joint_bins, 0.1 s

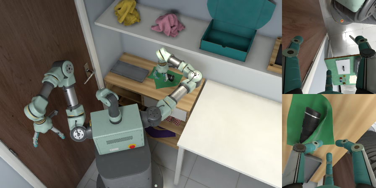R joints 101 63 -93 100 -124 117 38, 473 -382 98, 1 0 -100, -77 64 -1, 40, tips 0 -28 147, 24 14 146, -24 14 146. L joints 141 -1 33 129 -10 104 61, 15 369 345, 3 6 -100, -37 -93 -7, 142, tips 0 82 147, 71 -41 147, -71 -41 147. Torso joints 246. Base. Camera -791 -38 1579, 61 -9 -79, -20 -98 -5

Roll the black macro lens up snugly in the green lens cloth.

128 130 128 132 128 129 129 72 128 128 128 128 128 128 128 128 128 128 128 128 128 128 128 128 255 128 128 128 128 128 128 128 128 128 128 128 128 128
